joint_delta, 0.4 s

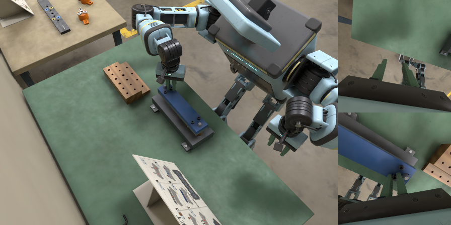R joints 131 37 -81 114 -77 100 -139, 442 -140 128, -1 0 -100, 60 -80 0, 12. L joints 145 73 -85 126 112 -108 57, 371 333 173, 0 1 -100, 0 -100 -1, 42. Torso joints 342. Base. Camera 916 437 1028, -35 -44 -82, -76 65 -3

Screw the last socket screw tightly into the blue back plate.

R500500499500499500502489
